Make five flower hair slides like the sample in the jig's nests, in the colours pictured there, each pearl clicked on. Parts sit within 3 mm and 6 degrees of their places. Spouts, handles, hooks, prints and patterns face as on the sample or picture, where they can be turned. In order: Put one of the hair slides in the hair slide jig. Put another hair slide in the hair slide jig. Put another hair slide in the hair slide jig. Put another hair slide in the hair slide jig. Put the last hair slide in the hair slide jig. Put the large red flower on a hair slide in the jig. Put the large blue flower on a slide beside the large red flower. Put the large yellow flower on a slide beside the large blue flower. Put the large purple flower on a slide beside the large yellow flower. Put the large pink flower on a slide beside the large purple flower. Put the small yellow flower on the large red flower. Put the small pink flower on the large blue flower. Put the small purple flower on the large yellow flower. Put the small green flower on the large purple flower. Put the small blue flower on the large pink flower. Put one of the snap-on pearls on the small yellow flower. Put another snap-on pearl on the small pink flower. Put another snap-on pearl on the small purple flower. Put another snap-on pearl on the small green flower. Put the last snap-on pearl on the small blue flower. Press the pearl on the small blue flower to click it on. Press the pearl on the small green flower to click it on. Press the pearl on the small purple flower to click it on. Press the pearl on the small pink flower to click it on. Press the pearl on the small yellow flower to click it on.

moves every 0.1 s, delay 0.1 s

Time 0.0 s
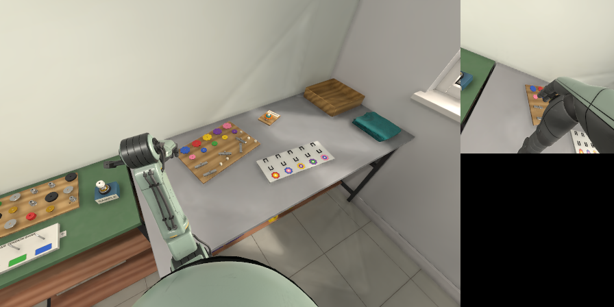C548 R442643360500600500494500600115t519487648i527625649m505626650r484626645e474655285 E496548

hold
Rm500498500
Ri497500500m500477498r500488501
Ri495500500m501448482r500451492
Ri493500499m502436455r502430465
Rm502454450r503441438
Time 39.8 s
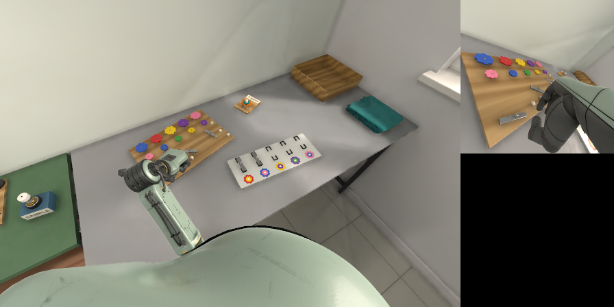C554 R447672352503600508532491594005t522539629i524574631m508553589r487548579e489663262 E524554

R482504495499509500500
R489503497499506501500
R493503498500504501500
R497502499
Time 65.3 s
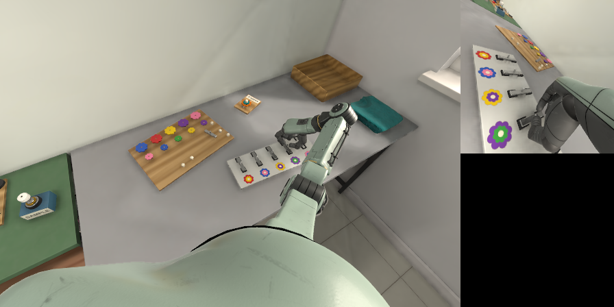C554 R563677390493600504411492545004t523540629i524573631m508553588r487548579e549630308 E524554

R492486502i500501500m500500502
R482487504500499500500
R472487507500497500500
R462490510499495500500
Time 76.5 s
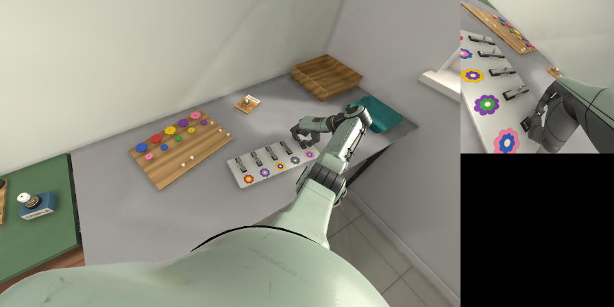C554 R580680397493600506425491565003t522540628i524572630m508552579r487550570e558619310 E524554

R500492500m499500506r500499506
R500489500m500500503
R497487500t500497499i500503500m500501502r500499503
R493487500499500500500t500493500i499507500m500501502
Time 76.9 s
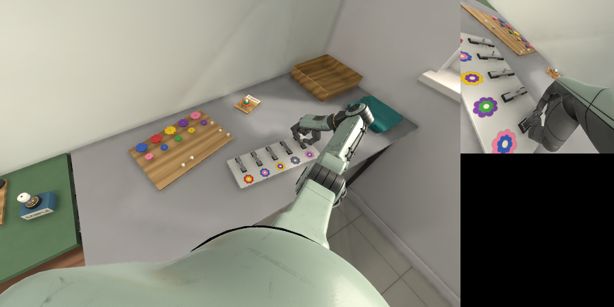C554 R580677397493600506425491565002t522540629i524572630m508551588r487549578e557620310 E524554

R484488501499499500500t500490500i499510500r500500501
R473489501500497500500t500489501i499511500
R461491501500496499500t500489500i499511500
R453493501499495499500t499490503i498509503
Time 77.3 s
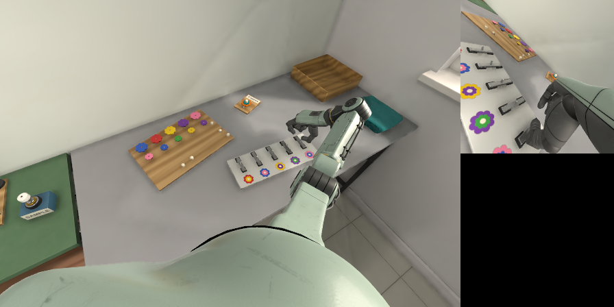C554 R573671398494600505423492564018t522531629i523583630m508552589r487548580e553624310 E524554

R448494501499494500500
R448496502499493500500
R448498502499493500500
R447498502499494500500
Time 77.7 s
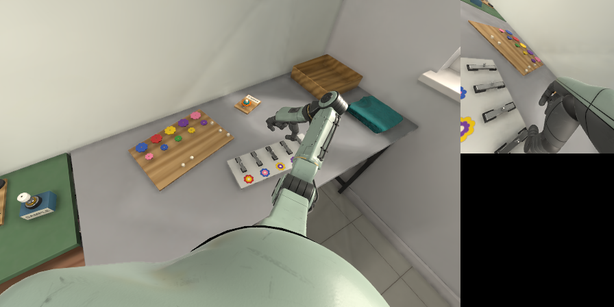C554 R555669398495600504419493558031t521521632i521591633m508552589r487548580e542632309 E524554

R447498502500494500500
R447500501500494500500
R448501501499494500500
R448501501499494500500
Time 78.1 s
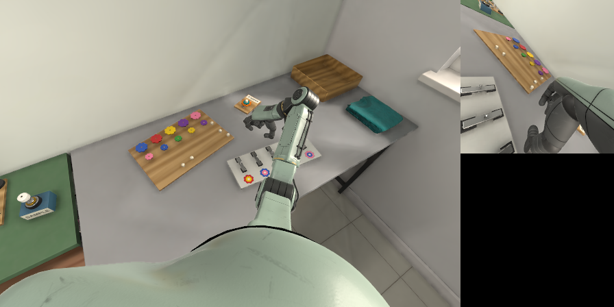C554 R528668399496600503413495549032t521521632i521592633m508552589r487548580e530636310 E524554

R447500502500493500500
R447501501500493500500
R448501501499494500500
R448502501499494500500
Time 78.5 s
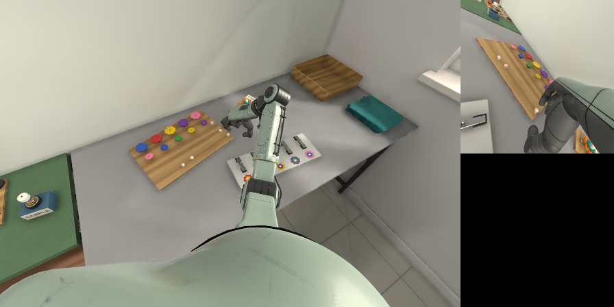C554 R505668400497600502408496540032t521521632i521592633m508552589r487548580e520638311 E524554

R448502502500494500500
R447502502500494500500
R448502501500494500500
R448503501500494500500
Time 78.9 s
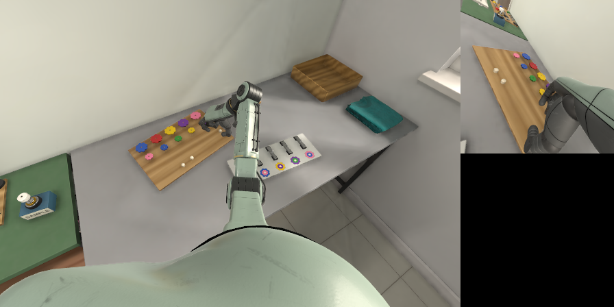C554 R482669400497600500405497532032t521521632i521592633m508552589r487548580e509637313 E524554

R448503502500494500500
R447503502501494500500
R448503501501494500500
R448503501500494500500
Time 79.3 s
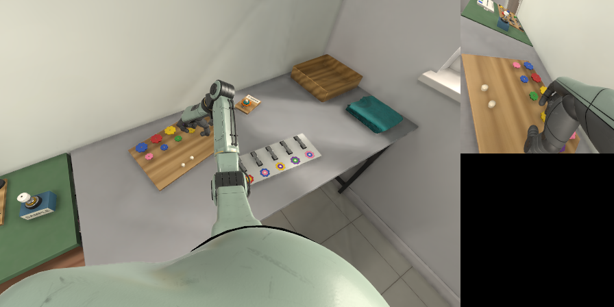C554 R459671401498600500403498523032t521521632i521592633m508552589r487548580e498634316 E524554

R448504501500494500500
R448504501501494500500
R452504501501494500500
R459504501500495500500
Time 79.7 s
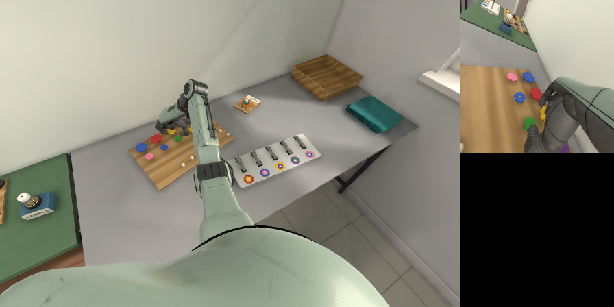C554 R435673402499600500401499513032t521521632i521592633m508552589r487548580e486628320 E524554

R467504501500496500500
R476503501501497500500
R484502501
R490502501
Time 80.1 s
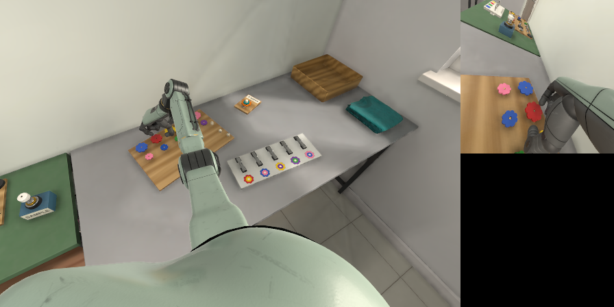C554 R420675402500600499400500506032t521521632i521592633m508552589r487548580e478619324 E524554

R495502500500499500500
R498501500
hold
hold
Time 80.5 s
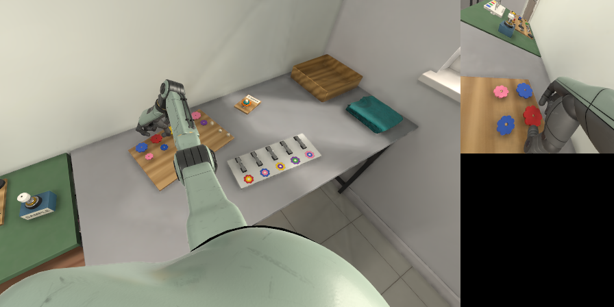C554 R417675402501600499400501505032t521521632i521592633m508552589r487548580e476617325 E524554

R500500500
hold
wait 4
R499502500
R498505500501500501500
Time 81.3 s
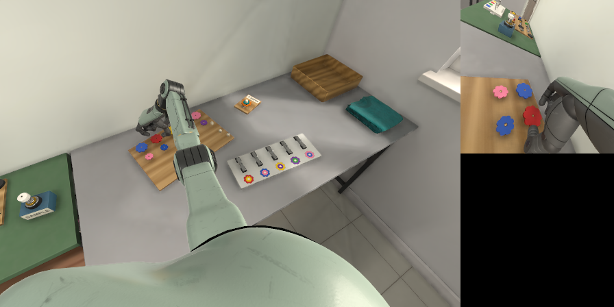C554 R417676402500600500400500505032t521521632i521592633m508552589r487548580e476617325 E524554

R498506500
R499507499
R499507499
R500507500
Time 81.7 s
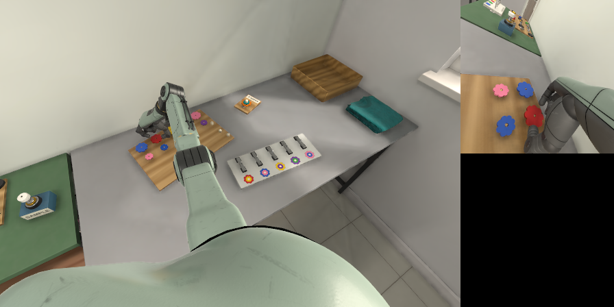C554 R416678402500600500400500505032t521521632i521592633m508552589r487548580e476618325 E524554

R500505501
R501503500
hold
R500500500
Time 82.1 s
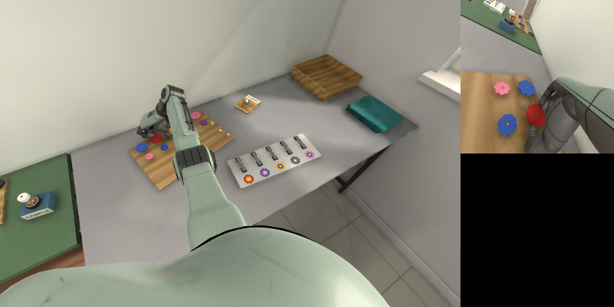C554 R416680402500600500400500505032t521521632i521592633m508552589r487548580e476617325 E524554

hold
hold
Rt501502497i501498497
Rt501505497i501495497
hold
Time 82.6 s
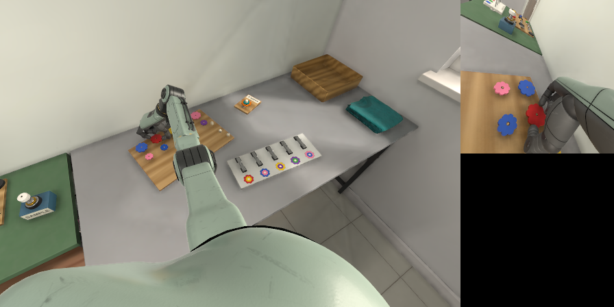C554 R416680402500600500400500505030t522522630i522590632m508552589r487548580e476617325 E524554

Ri500496500
Rt500502499i501495500
Ri501495500
Rt499498501i500498499
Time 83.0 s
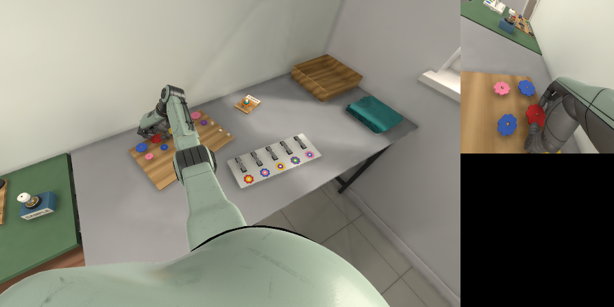C554 R416680402500600500400499505025t522525629i522586631m508552589r487548580e476617325 E524554

Rt499501501i500496498m500500498r500500498
Rt500504500i501494497m500500496r500500496
hold
Rt501506497i501492498m500500496r500500496
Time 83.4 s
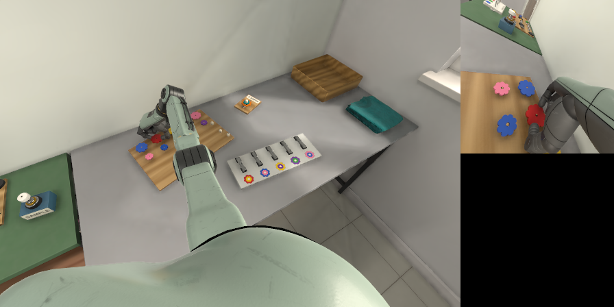C554 R416680402500600500400500505025t522525630i522585630m508553587r487549578e476617325 E524554

R501496499m500500496r500500497
R502491499m500500496r500500497
R505487499m500500496r500501497
R511486498m500500496r500501497
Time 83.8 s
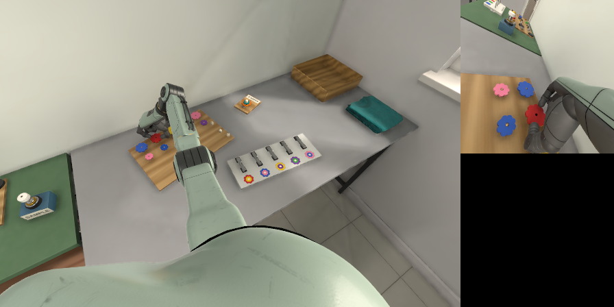C554 R417678402500600501400500505025t523525629i522586631m508553582r487549573e476618324 E524554

R521488495500503500500
R530489493499506500500t499505498m500500497r500501497
R540490490499508500500
R547491489500510500500m500501498r500501498
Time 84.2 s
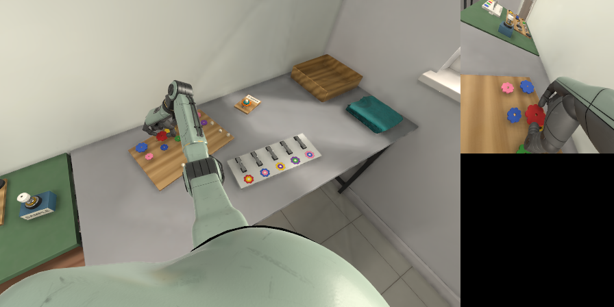C554 R427672400499600501401499511025t523525629i522586631m508553577r487550569e481626320 E524554

R550494488499510500500r500501498
R551495489499510499500
R551497489499510499500
R551498488499511500500
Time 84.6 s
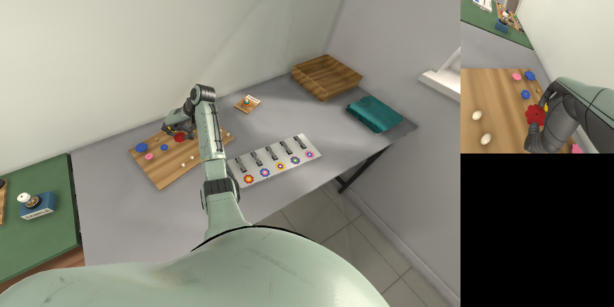C554 R449669395500600501404499527025t523525629i522586631m508554576r487551567e492638312 E524554

R552498489499511500500
R553499489499510499500
R552500489499510499500
R552501489499511499500
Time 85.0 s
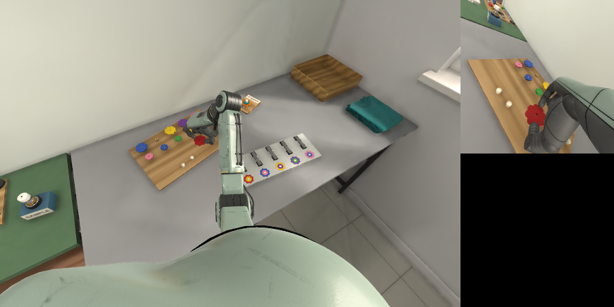C554 R471669389499600501409499542025t523525629i522586631m508554576r487551567e502646303 E524554

R552501488499511499500
R552501488499510500500
R552502489499510500500
R551503489499510499500
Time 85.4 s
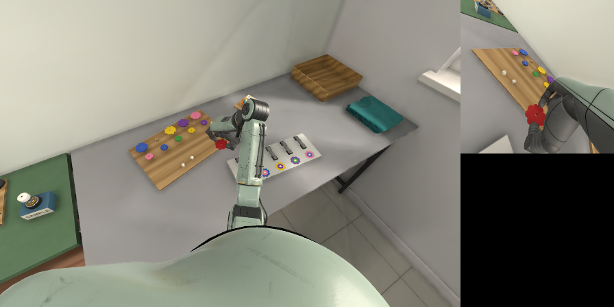C554 R494669384499600500417499556025t523525629i522586631m508554576r487551567e511650296 E524554

R545503490500509499500
R538504492500508499500
R529504494500506499500
R521504495499504499500
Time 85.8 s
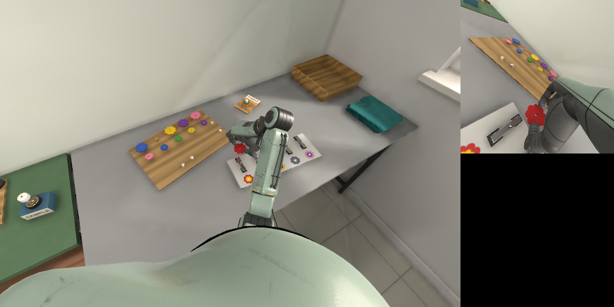C554 R511670380499600500424499565025t523525629i522586631m508554576r487551567e518653291 E524554

R513503497499503500500
R508502499500502500500
R504502499
hold
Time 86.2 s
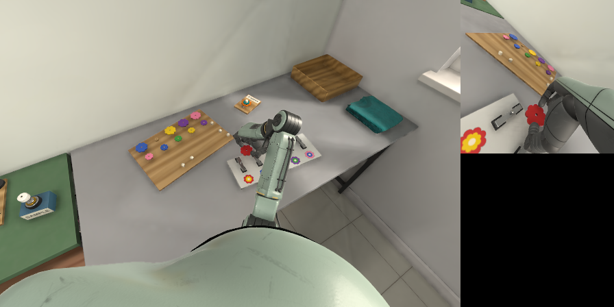C554 R518672379500600500428500569025t523525629i522586631m508554576r487551567e520653289 E524554

hold
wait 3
Rt498505498i502491496
hold
hold
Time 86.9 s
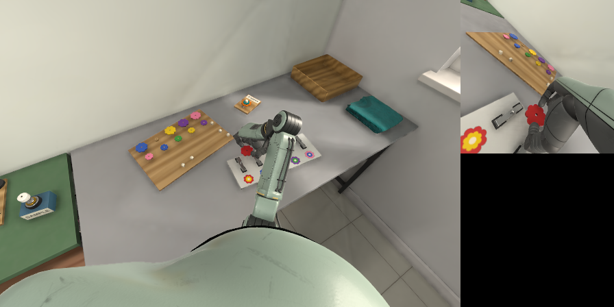C554 R518672379500600500428500569025t522525629i522586631m508554576r487551567e520654289 E524554

R498500495
R494501489499500501500
R491502483498499502500
R489503480498499502500
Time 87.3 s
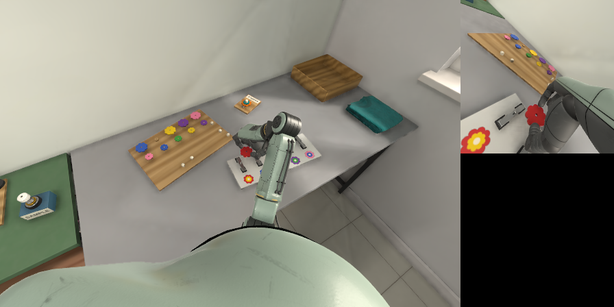C554 R517672376499600500428500569025t521525630i523586631m508554576r487551567e519655287 E524554

R490503482498500502500
R492503486
R495503491499499501500
R497504495
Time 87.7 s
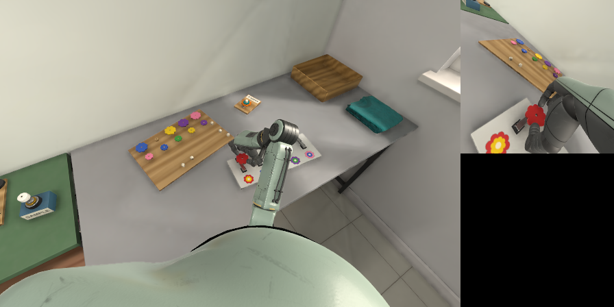C554 R513673369497600497427499569025t521525630i523586631m508554576r487551567e517657281 E524554

R499504498
R500503500
R500503500
R500504500t501505498i501491497
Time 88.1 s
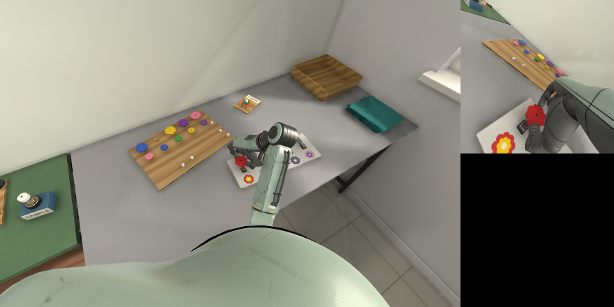C554 R512675367496600497427500568025t521525630i523586631m508554576r487551567e517658280 E524554

R500505500
R500504500
hold
hold
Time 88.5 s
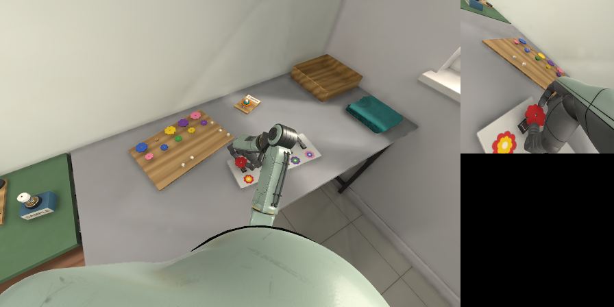C554 R512677367496600497427500568025t522525630i523585631m508554576r487551567e517658279 E524554

hold
R500503500
R500505500
R500505500
R500504500t500504499i501493498
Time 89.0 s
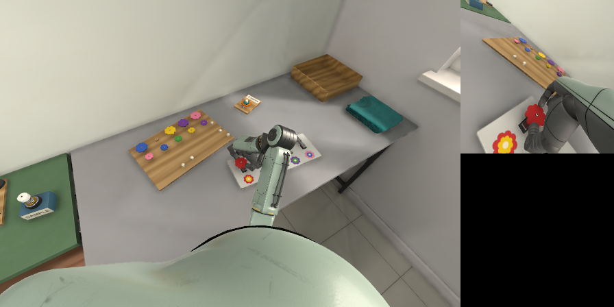C554 R512678367496600497427500568025t522525630i523585631m508554576r487551567e516658279 E524554

Rt500501499i500498499
Rt500499500i500501500
hold
Rt500498500i500501500
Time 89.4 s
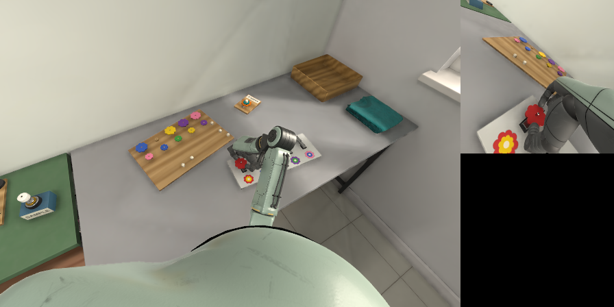C554 R512679367496600497427500568026t522525630i523586631m508554576r487551567e516659278 E524554

Rt499497500i499504500m500499504r500499504
Rt499499500m500500507r500498506
Rt500500499m500500507r500499508
Rm500500507r500499507
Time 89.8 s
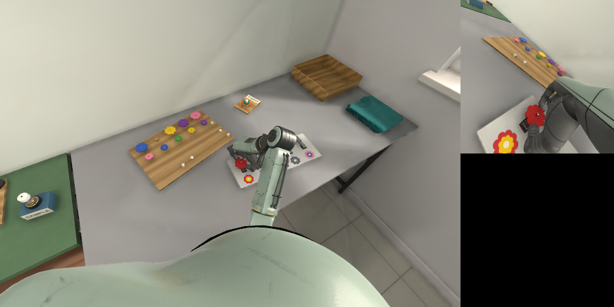C554 R512679367496600497427500568030t522522630i522589631m508553580r487550571e516659278 E524554

R500497500m500499506r500499506
R500494500m500499505r500499504
R500490500m500500503
R500488500t499498503i499502503
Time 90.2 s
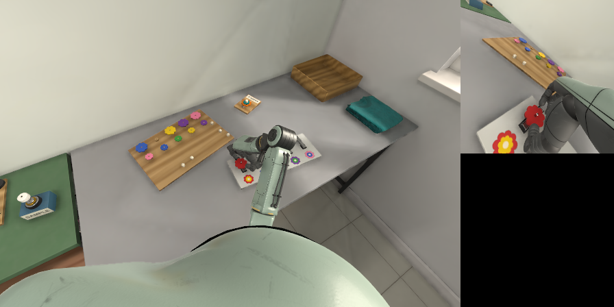C554 R512678367496600497427499568029t522523629i522590631m508552588r487548579e516658279 E524554

R496487501
R490487502
R480488504
R471489506500499500500
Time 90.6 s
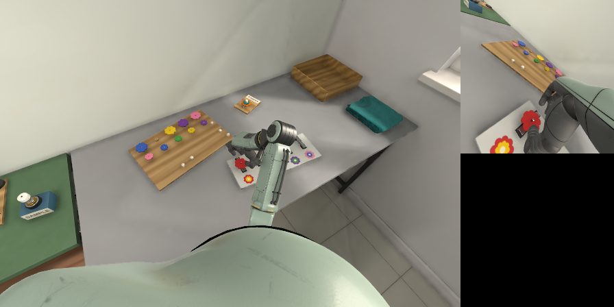C554 R510672368496600497427500568032t521521631i521592634m508553589r487548579e516658281 E524554

R461491507500498500500
R454494509500497500500
R451496510501497500500
R451498510501498499500
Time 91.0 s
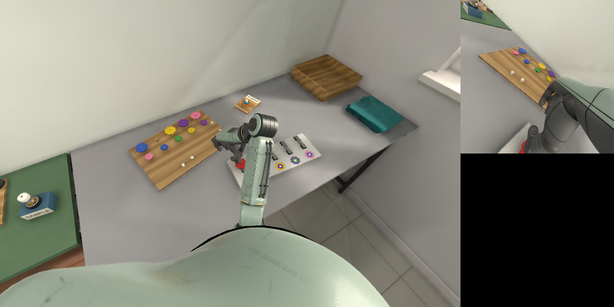C554 R494668371497600496425500566032t521521632i521592634m508553589r487548579e511657285 E524554

R450499509501498500500
R450500509501497500500
R451501509
R451502510501498500500
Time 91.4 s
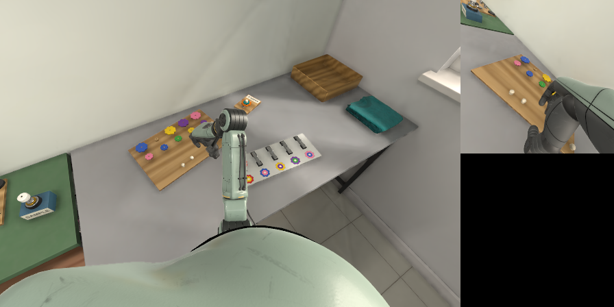C554 R472668375498600497422501563032t521521632i521592634m508553589r487548579e503655288 E524554

R451503509501497500500
R451502509
R451503509501498501500
R451504510502497501500
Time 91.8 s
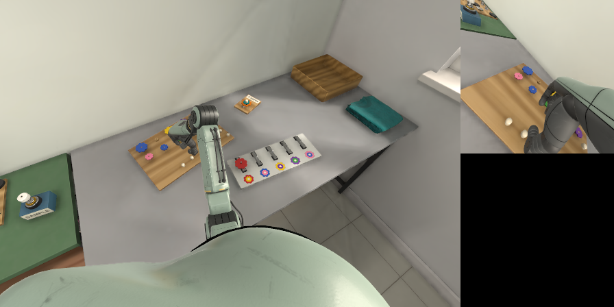C554 R450669380499600497420501561032t521521632i521592634m508553589r487548579e494652293 E524554

R452505510502497500500
R452504510501498500500
R452505510501498500500
R453506510501498500500
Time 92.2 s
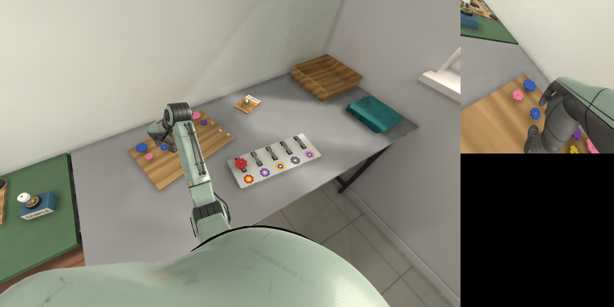C554 R429671384500600498418501557032t521521632i521592634m508553589r487548579e484647298 E524554

R458506508501498501500
R466505507501498501500
R475505506
R482504504
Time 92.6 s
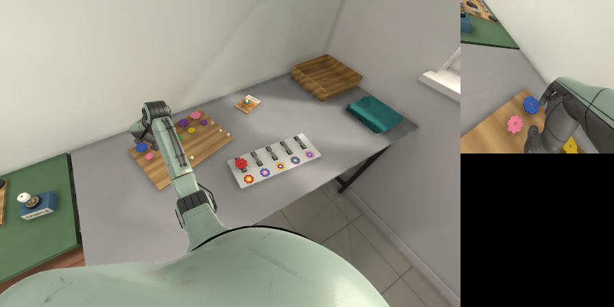C554 R410674388500600499416501554032t521521632i521592634m508553589r487548579e475641303 E524554

R489504502501500500500
R493502502
R497501501
R499501501
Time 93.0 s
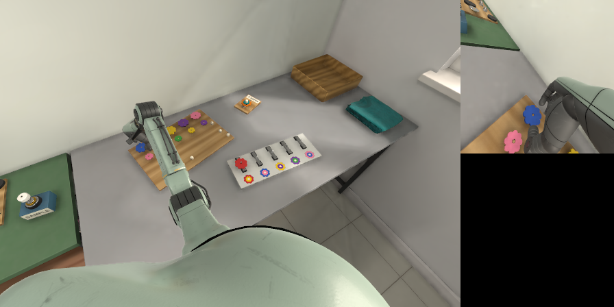C554 R404675389501600499416501554032t521521632i521592634m508553589r487548579e472638304 E524554

hold
hold
hold
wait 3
R499503500501499501500
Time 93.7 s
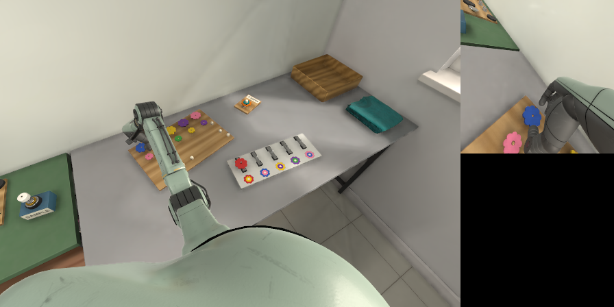C554 R404675389500600500416501554032t521521632i521592634m508553589r487548579e472638304 E524554

R498505500
R499506500500499500500
R499506501
R499507501
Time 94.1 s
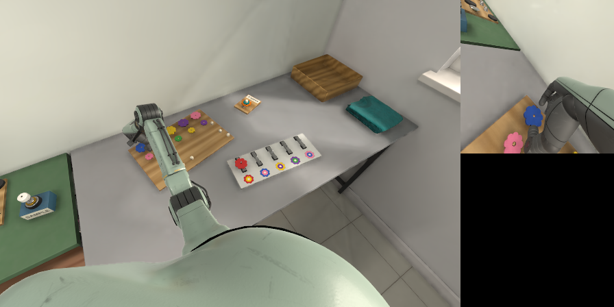C554 R403677389500600500415500553032t521521632i521592634m508553589r487548579e472639304 E524554

R500507500
R500505499
R500503499
R500501500
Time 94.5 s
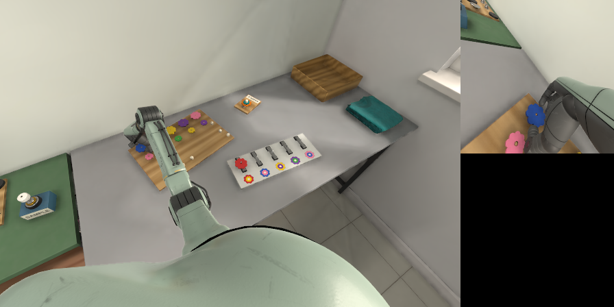C554 R403680389500600500415500553032t521521632i521592634m508553589r487548579e472639303 E524554

hold
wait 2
Rt501504497i501497497
Rt501506497i501495497
hold
